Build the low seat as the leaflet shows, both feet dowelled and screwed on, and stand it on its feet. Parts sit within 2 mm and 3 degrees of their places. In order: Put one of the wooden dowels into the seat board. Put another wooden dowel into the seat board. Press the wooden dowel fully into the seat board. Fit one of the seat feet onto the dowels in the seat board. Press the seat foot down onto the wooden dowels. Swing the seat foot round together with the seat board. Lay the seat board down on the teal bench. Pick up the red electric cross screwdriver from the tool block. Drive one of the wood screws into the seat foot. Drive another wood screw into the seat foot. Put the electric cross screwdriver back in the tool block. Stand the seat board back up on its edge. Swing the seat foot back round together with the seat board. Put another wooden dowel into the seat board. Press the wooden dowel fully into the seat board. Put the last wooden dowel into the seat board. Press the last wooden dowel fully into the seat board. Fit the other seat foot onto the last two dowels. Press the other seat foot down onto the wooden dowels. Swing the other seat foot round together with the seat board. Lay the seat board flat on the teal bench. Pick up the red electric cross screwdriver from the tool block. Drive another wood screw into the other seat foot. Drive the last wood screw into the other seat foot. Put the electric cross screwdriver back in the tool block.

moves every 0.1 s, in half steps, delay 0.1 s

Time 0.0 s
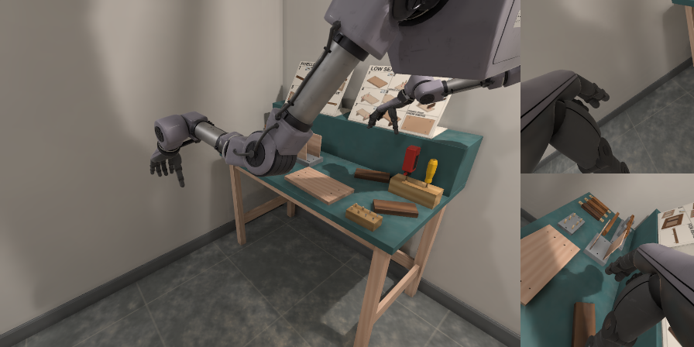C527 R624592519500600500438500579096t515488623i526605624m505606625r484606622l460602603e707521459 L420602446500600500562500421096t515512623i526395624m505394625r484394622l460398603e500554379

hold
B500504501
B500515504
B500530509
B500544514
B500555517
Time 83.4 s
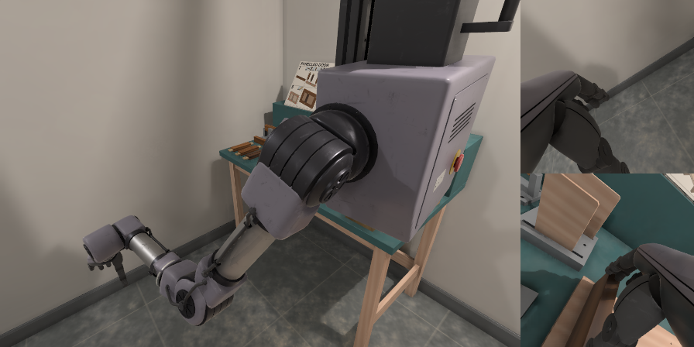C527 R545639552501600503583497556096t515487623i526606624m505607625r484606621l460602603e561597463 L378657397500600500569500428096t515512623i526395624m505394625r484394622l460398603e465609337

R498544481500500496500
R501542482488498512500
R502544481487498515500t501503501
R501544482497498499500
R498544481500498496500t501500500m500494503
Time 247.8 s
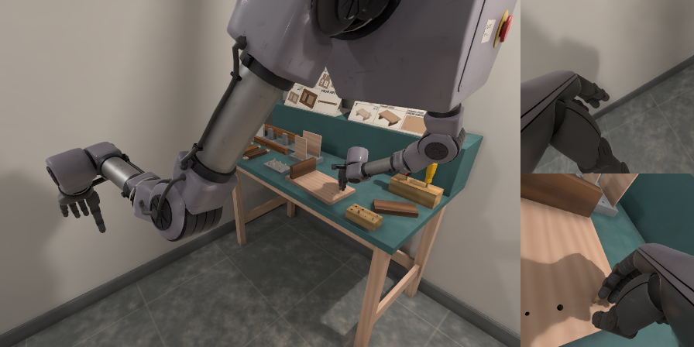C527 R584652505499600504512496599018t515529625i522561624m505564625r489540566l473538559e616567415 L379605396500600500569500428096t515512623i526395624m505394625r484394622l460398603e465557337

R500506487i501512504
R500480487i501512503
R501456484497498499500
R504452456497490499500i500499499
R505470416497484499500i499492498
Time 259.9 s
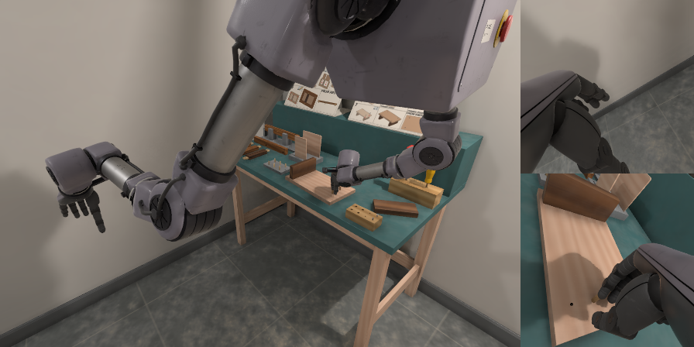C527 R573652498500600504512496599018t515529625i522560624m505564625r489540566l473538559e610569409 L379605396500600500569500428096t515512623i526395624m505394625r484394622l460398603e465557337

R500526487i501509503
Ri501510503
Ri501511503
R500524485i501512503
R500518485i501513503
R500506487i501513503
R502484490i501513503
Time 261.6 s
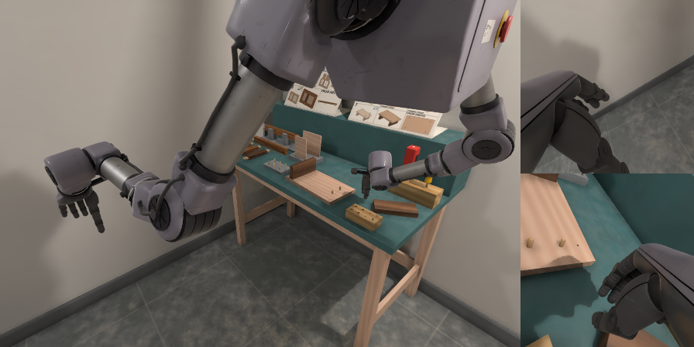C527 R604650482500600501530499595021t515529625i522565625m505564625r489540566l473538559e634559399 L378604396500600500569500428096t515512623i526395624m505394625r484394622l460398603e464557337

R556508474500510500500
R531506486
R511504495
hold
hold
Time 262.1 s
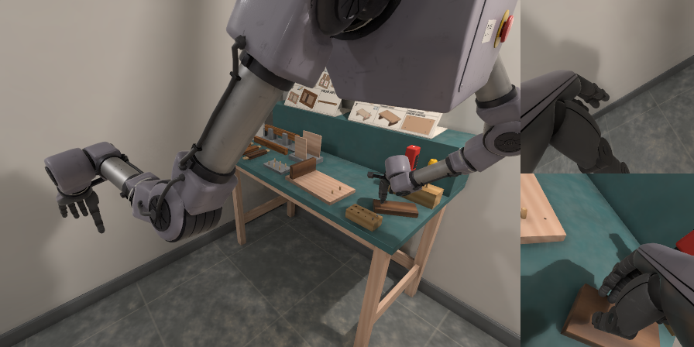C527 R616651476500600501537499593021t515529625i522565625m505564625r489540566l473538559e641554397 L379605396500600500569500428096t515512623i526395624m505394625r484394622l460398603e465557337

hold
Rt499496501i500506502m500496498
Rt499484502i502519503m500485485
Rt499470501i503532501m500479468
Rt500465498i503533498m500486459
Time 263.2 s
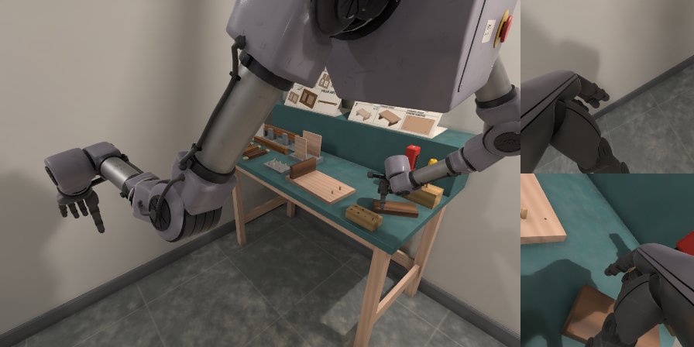C527 R616651476500600501537499593071t515488623i526603625m505544575r489540566l473538559e641554397 L379605396500600500569500428096t515512623i526395624m505394625r484394622l460398603e465557337

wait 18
R498514496500502500500t500508502i500497501
R497528495t500510502i500495501
R496534495
R499528498
R500524500i500497499
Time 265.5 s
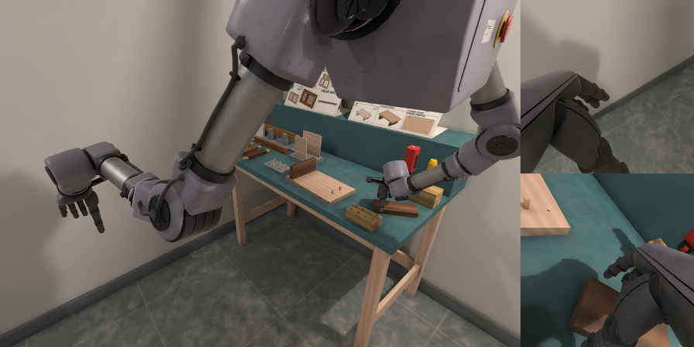C527 R616657475500600501538499593059t515497625i525598626m505544574r489540566l473538559e637556397 L378605396500600500569500428096t515512623i526395624m505394625r484394622l460398603e465557337

R502520499t500504501i500496501r500500499
R500514500t500522501i498479502m500500497r500501498l500500498
Rt500499499i500500499m500499500r500501500l500499500
Rt500509500i499490500m500500499r500500499l500500499
Rt501521499i498479498m500500497r500500497l500500498
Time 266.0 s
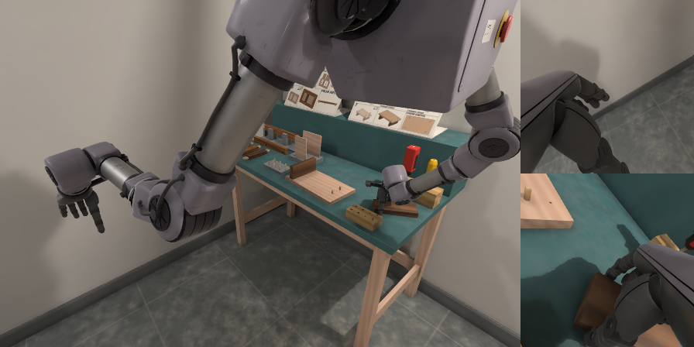C527 R616660475500600501538499593047t515505625i524589627m505543573r489540565l473537559e635558398 L379605396500600500569500428096t515512623i526395624m505394625r484394622l460398603e465557337

Rt500496499i501504499m500500501r500500501l500500501
Rt500496499i500505499
Rt501500500i500500499m500500501r500500501l500500501
Rt500506500i499494500m500500497r500500497l500500497
Rt500507500i499493500r500500497l500500497
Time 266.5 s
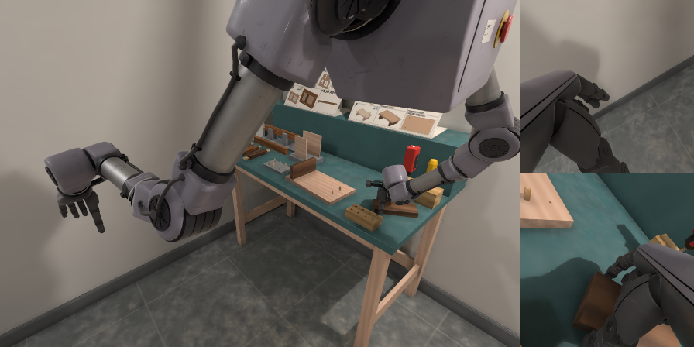C527 R616660475500600501538499593048t515504625i524590626m505543574r489540566l473537559e635558398 L379605396500600500569500428096t515512623i526395624m505394625r484394622l460398603e465557337

Rt500496499i500501500m500500502r500500501l500500501
Rt500500499i500497500m500500502r500500502
Rt500505500i499493500m500500498r500500499l500501499
Rm500500497r500500497l500500497
Rt500508500i499491499m500500497
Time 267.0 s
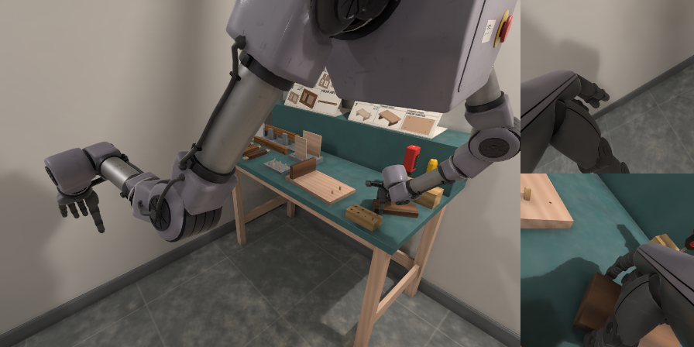C527 R616660475500600501538499593044t515505624i524586626m505543571r489540564l473538558e635558398 L379605396500600500569500428096t515512623i526395624m505394625r484394622l460398603e465557337

Rm500500497r500500497l500500498
Rt501508500m500500497r500500497l500500498
Rm500500497l500500498
R500494500m500500497r500501497l500501498
R500472500
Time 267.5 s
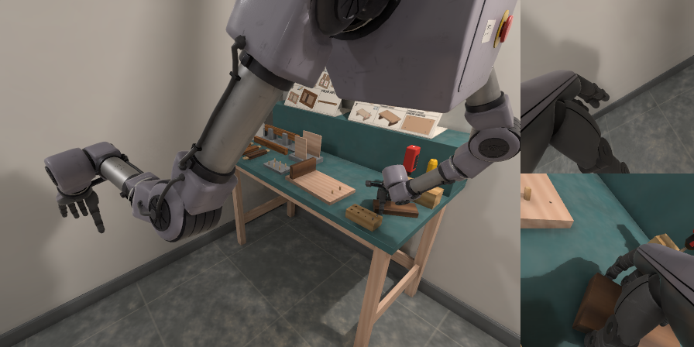C527 R616660475500600501538499593044t515505624i524585625m505543567r489540559l473537554e635558398 L379605396500600500569500428096t515512623i526395624m505394625r484394622l460398603e465557337

R500446500m500500497r500501498l500501498
R500432500
R501428502m500501498r500501498l500501499
R498430501
R498430501
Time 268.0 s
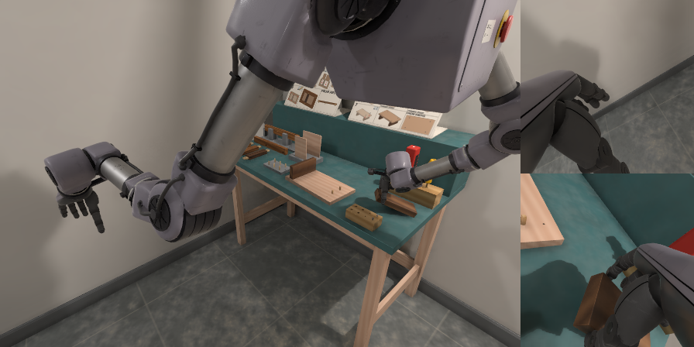C527 R616646475500600501538499593044t514505624i524585625m505544563r488542556l473539552e643552396 L379605396500600500569500428096t515512623i526395624m505394625r484394622l460398603e465557337

R500430500r500501500l500501499
R501430502
R501432502
R498430501
R493434508500494500500
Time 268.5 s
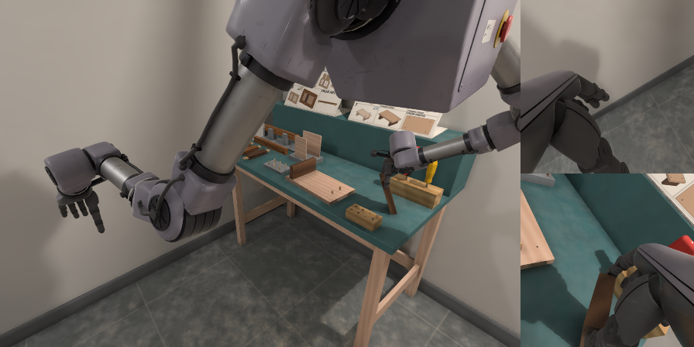C527 R616628475500600501538499593044t514505624i524585625m505544563r488543556l472540551e654543397 L378605396500600500569500428096t515512623i526395624m505394625r484394622l460398603e464557337

R483444516500486500500
R470462531499476498500
R457482542499468498500
R451492547500462500500
R451494547501460502500
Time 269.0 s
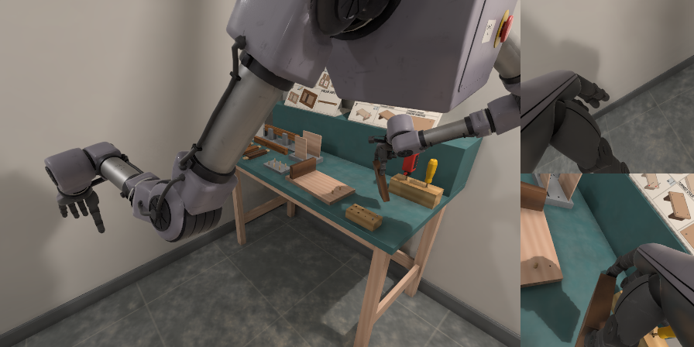C527 R609618482501600501520499598044t515505624i524585625m505544563r488543556l472540551e660536406 L379605396500600500569500428096t515512623i526395624m505394625r484394622l460398603e465557337

R452494549501460502500
R452494549500462500500
R451494547500462500500
R451492547500462500500
R451492547501462502500
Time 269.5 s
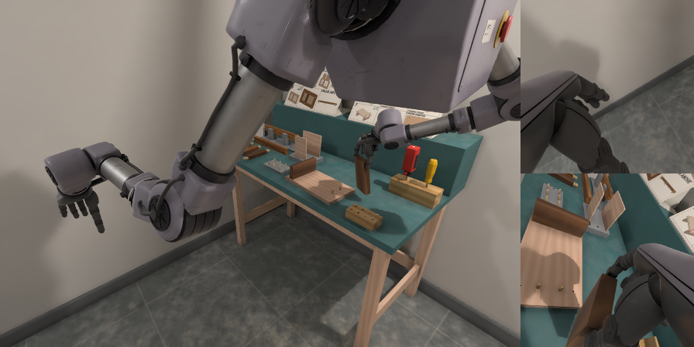C527 R598617493500600501489500599044t515505624i524585625m505544563r488543556l472540551e657539416 L379605396500600500569500428096t515512623i526395624m505394625r484394622l460398603e465557337

R452492549501462502500
R454494548500462500500
R451494547500462500500
R451492547500460500500
R451492547500462500500
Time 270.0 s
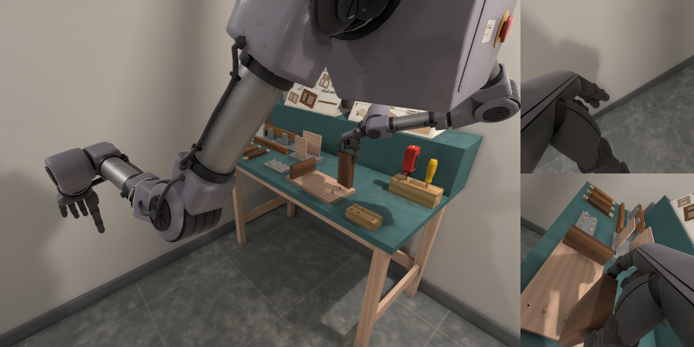C527 R584615506500600500453500588044t515505624i524585625m505544563r488543556l472540551e651544427 L379605396500600500569500428096t515512623i526395624m505394625r484394622l460398603e465557337

R452492549500462500500
R449494548500462500500
R452492549500460500500
R454494548500462500500
R456500544501464502500
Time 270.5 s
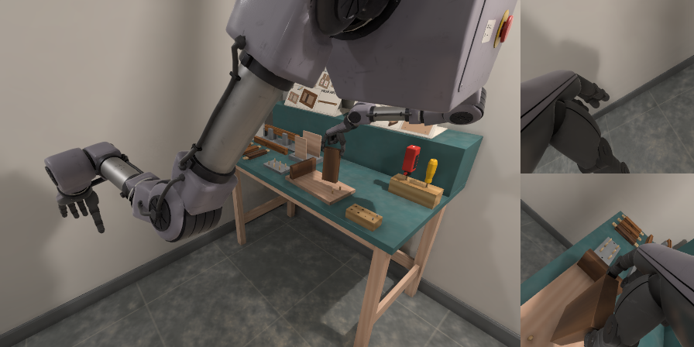C527 R572614518500600500426500567044t515505624i524585625m505544563r488543556l472540551e641548439 L379605396500600500569500428096t515512623i526395624m505394625r484394622l460398603e465557337

R463510535500470500500
R477520522500480500500
R489526509
R500530500
R500524500502500499500
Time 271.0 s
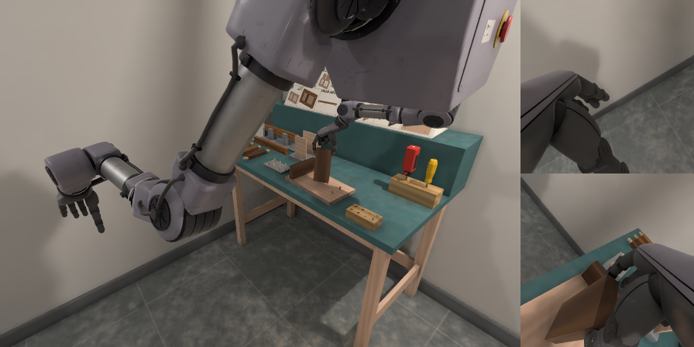C527 R565618525499600500415500553044t515505624i524585625m505544563r488543556l472540551e628553446 L379605396500600500569500428096t515512623i526395624m505394625r484394622l460398603e465557337

R501518502
R501514502
R500512500
R500510500
R500506500
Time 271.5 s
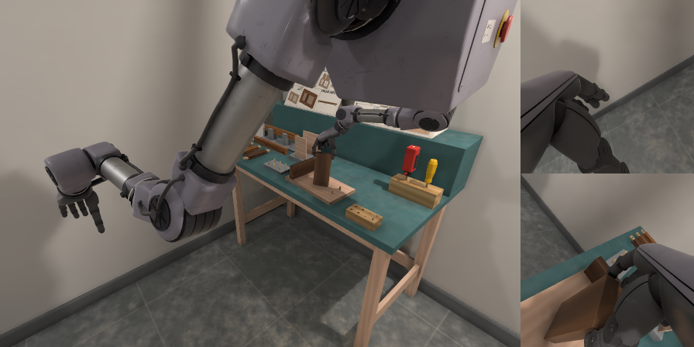C527 R565623525500600500415500553044t515505624i524585625m505544563r488543556l472540551e625555445 L379605396500600500569500428096t515512623i526395624m505394625r484394622l460398603e465557337

Rt502509500i499492500m500501500
hold
hold
R497500493
R494500487
R495502489
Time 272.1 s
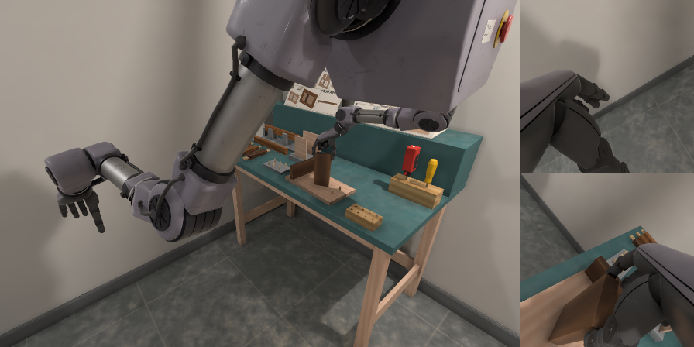C527 R565623524500600500415500553045t515506624i524586625m505545563r488543556l472540551e625555445 L379605396500600500569500428096t515512623i526395624m505394625r484394622l460398603e465557337

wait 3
Rt501506500i499494500
Rt500502500i500498500
Rt500499500i500501500
hold
Rt500499500i500501500
Rt500499500i500501500
Rt500497500i500503500
Rt500493500i501507500m500499503r500499503l500499502
Rt500490500i501510500m500498507r500499505l500499504
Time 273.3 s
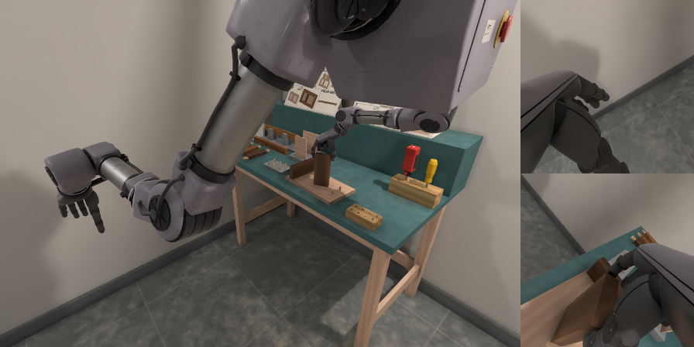C527 R564624523500600500415500553050t515503624i524589625m505545563r488543556l472540551e625556444 L379605396500600500569500428096t515512623i526395624m505394625r484394622l460398603e465557337

Rt500493500m500498507r500499505l500499504
Rm500499507r500499505l500499505
Rm500500505r500499505l500499504
Rr500499504l500499504
Rr500499503
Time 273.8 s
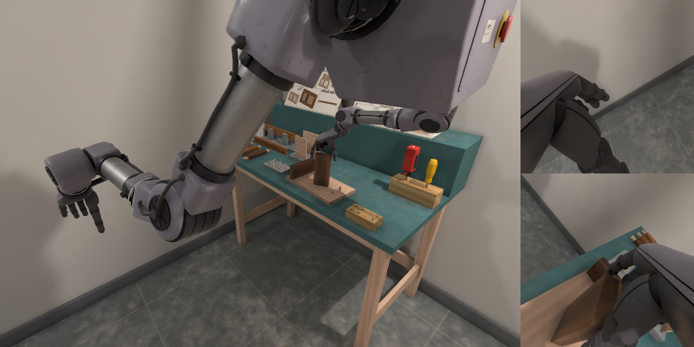C527 R564624523500600500415500553061t515494624i525598625m505543573r489541564l473538557e625556444 L379605396500600500569500428096t515512623i526395624m505394625r484394622l460398603e465557337

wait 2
R500498500
R499486498
R500470500
R500452500
R500442500
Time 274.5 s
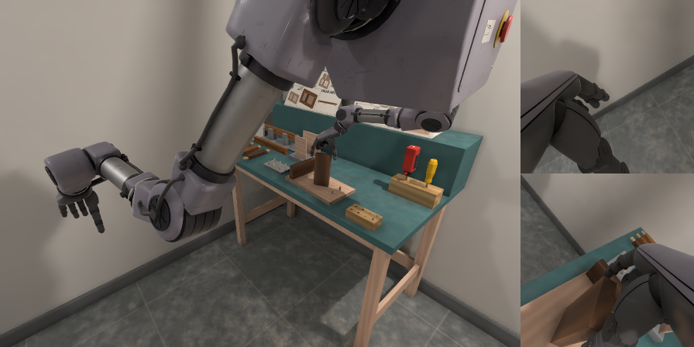C527 R564621523500600501415500553061t515494624i525598625m505543574r489540566l473538559e627555444 L379605396500600500569500428096t515512623i526395624m505394625r484394622l460398603e465557337

R499444498507496492500
R500450496514490483500
R499460494522488477500
R499470494523486474500
R499474494524486471500
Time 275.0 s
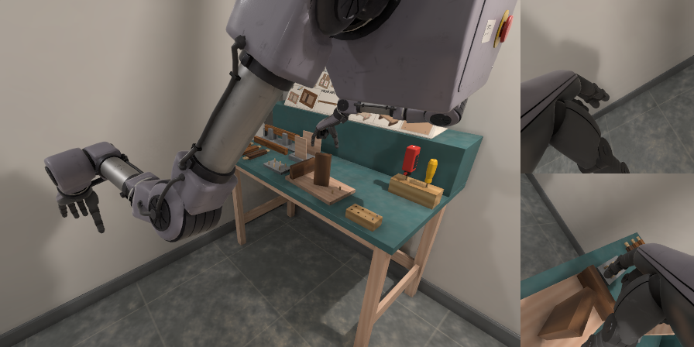C527 R565607523509599510412503548061t515494624i525598625m505543574r489540566l473538559e632552444 L379605396500600500569500428096t515512623i526395624m505394625r484394622l460398603e465557337

R497474495524486471500
R499474494525486473500
R501476493526486470500
R501476493526486470500
R499476494524486471500
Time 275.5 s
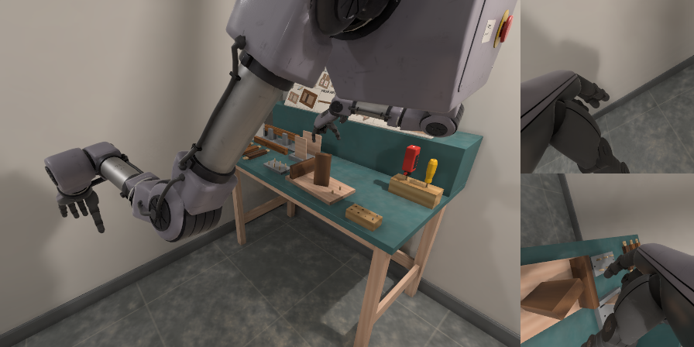C527 R566600522531589534409516539061t515494624i525598625m505543574r489540566l473538559e626558438 L379605396500600500569500428096t515512623i526395624m505394625r484394622l460398603e465557337

R502478495524486471500
R501480493524486471500
R501488493522486470500
R501496493521484468500
R502502495518484467500
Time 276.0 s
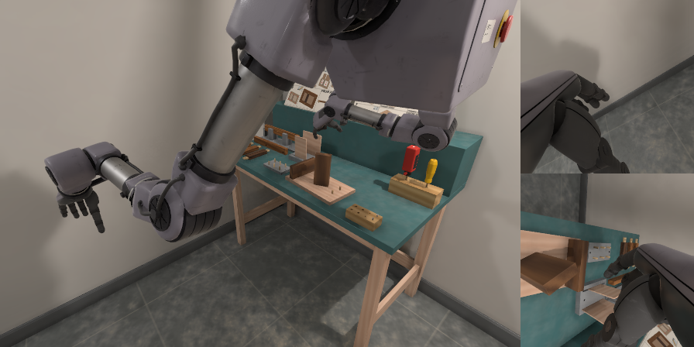C527 R566594521545570556411532533061t515494624i525598625m505543574r489540566l473538559e617564428 L379605396500600500569500428096t515512623i526395624m505394625r484394622l460398603e465557337

R502508495518484467500
R503508497518482467500
R503510497518482467500
R505510496518484467500
R504510494516484468500
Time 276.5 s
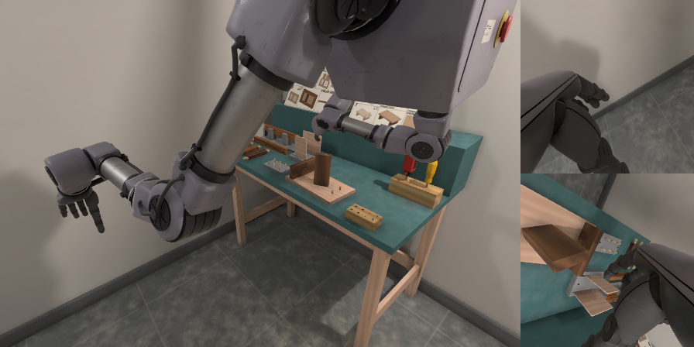C527 R567595521552545572418552526061t515494624i525598625m505543574r489540566l473538559e609568419 L379605396500600500569500428096t515512623i526395624m505394625r484394622l460398603e465557337

R504508494516484468500
R505508496516484468500
R505510496518482467500
R505510496518482467500
R505510496515482466500
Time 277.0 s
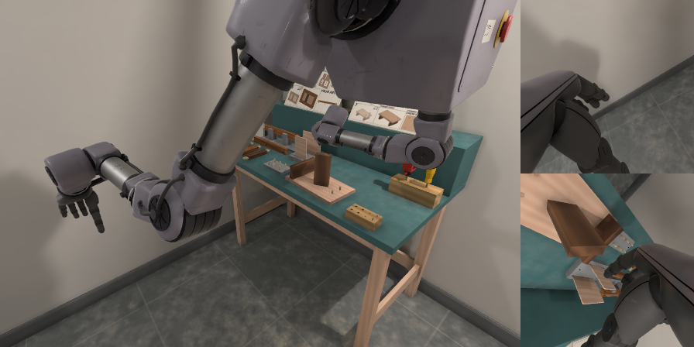C527 R568596520551522583431568524061t515494624i525598625m505543574r489540566l473538559e607569412 L379605396500600500569500428096t515512623i526395624m505394625r484394622l460398603e465557337

R505508497514484467500
R507508497511484466500
R507508497512484468500
R504504498508490479500
R501502502503496492500
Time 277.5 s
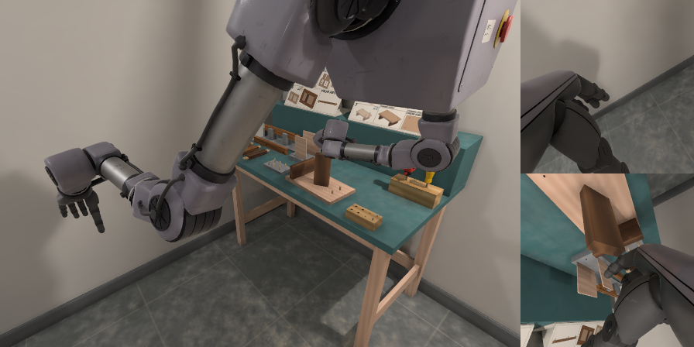C527 R569597519538495592452584524061t515494624i525598625m505543574r489540566l473538559e608569408 L379605396500600500569500428096t515512623i526395624m505394625r484394622l460398603e465557337

hold
R500500500
hold
hold
R504502498505494487500
R505506497507486472500
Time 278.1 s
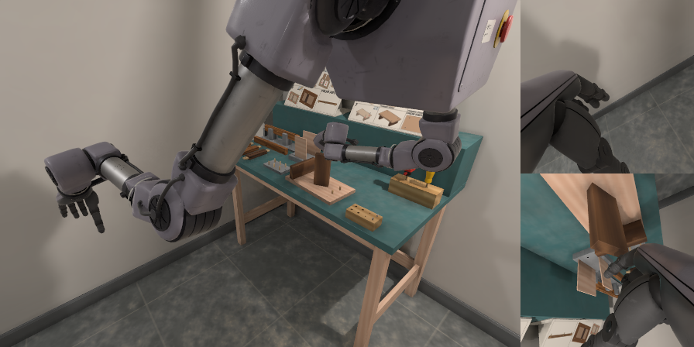C527 R569597519536493593454586525061t515494624i525598625m505543574r489540566l473538559e608569408 L379605396500600500569500428096t515512623i526395624m505394625r484394622l460398603e465557337

R507508497510482465500
R508506498510482465500
R508508498511484466500
R508508498510484465500
R508506498510482465500
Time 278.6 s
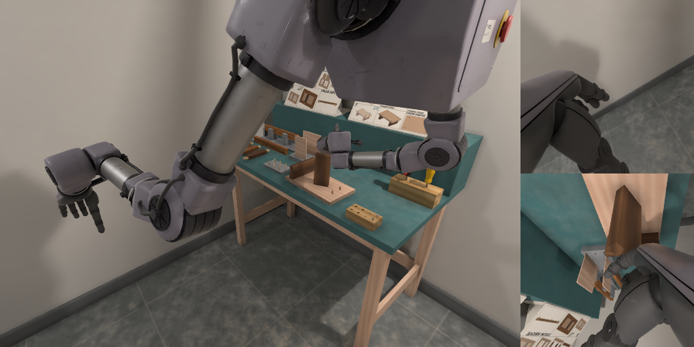C527 R570598519519477595476593527061t515494624i525598625m505543574r489540566l473538559e612568408 L379605396500600500569500428096t515512623i526395624m505394625r484394622l460398603e465557337

R508506498510482465500
R508506498511482466500
R508506498511482466500
R509504500510484465500
R508504498510484465500
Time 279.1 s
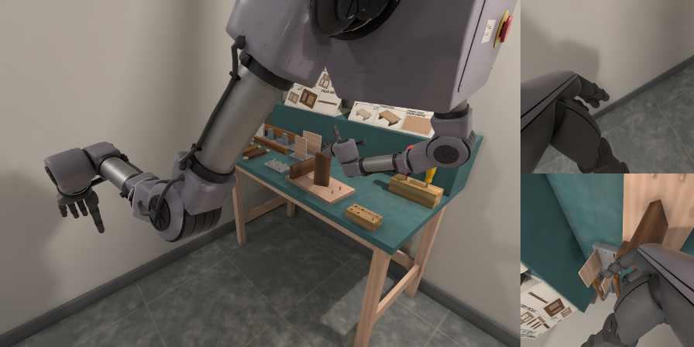C527 R571599519498467594498594533061t515494624i525598625m505543574r489540566l473538559e618566409 L378604396500600500569500428096t515512623i526395624m505394625r484394622l460398603e465557337

R506504499508482465500
R508504498508482465500
R511504499507484464500
R509504500507484464500
R507502501507484464500
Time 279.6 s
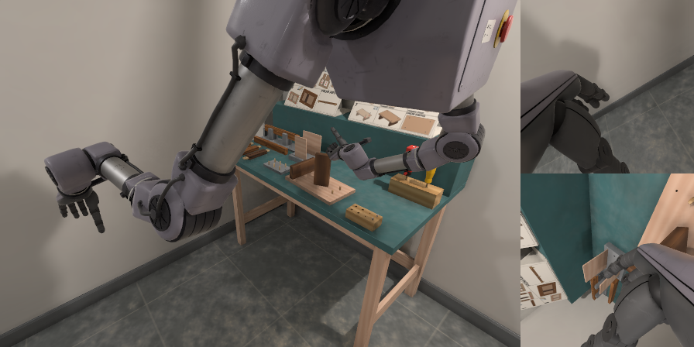C527 R573600518471464589524587543061t515494624i525598625m505543574r489540566l473538559e625564411 L379605396500600500569500428096t515512623i526395624m505394625r484394622l460398603e465557337

R509502500507482464500
R508502498508482465500
R508502498508484465500
R507502501508484465500
R507502501507484464500
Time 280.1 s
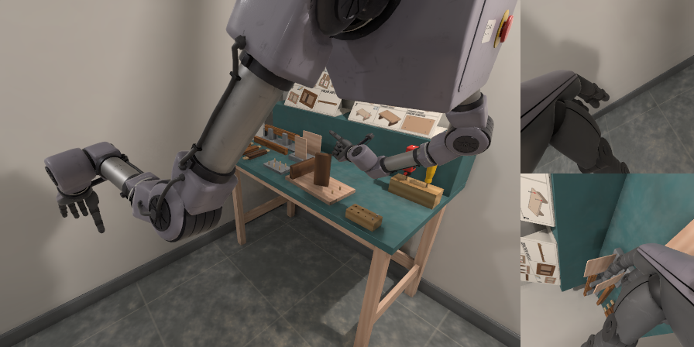C527 R574601518448471580543573554061t515494624i525598625m505543574r489540566l473538559e631560414 L379605396500600500569500428096t515512623i526395624m505394625r484394622l460398603e465557337

R507506501507482464500
R506510499506482466500
R506518499506482466500
R507522501507482464500
R507526501507482464500
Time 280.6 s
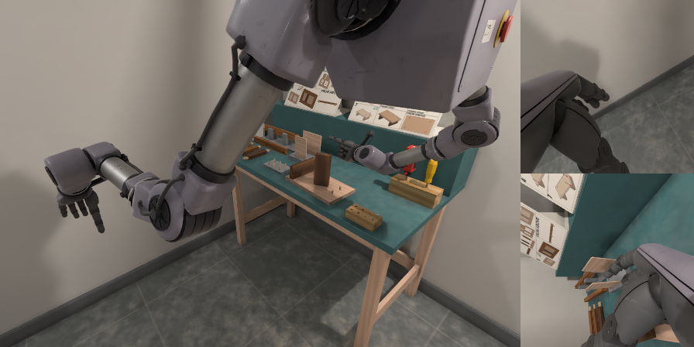C527 R575604517429486569553554565061t515494624i525598625m505543574r489540566l473538559e637557418 L379605396500600500569500428096t515512623i526395624m505394625r484394622l460398603e465557337

R505528502506482464500
R504530500506482466500
R504528500506482466500
R504528500506482464500
R504528500507482464500
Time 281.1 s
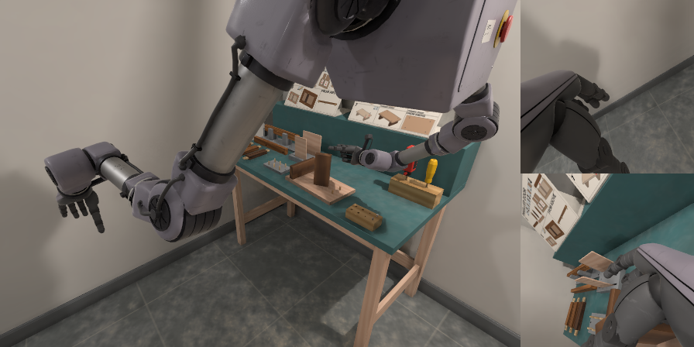C527 R575612517418506557556532577061t515494624i525598625m505543574r489540566l473538559e639555422 L379605396500600500569500428096t515512623i526395624m505394625r484394622l460398603e465557337

R504528500507482464500
R504528500506482464500
R503526501506482464500
R503526501506482466500
R503522501505486472500
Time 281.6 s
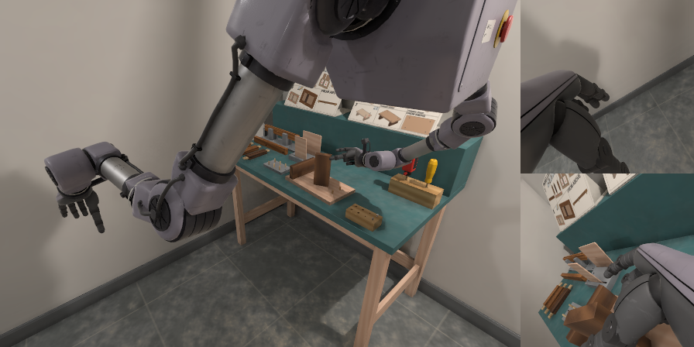C527 R576620516416530545549510586061t515494624i525598625m505543574r489540566l473538559e640553426 L379605396500600500569500428096t515512623i526395624m505394625r484394622l460398603e465557337

R502518499503490479500
R502510499503494488500
hold
hold
hold
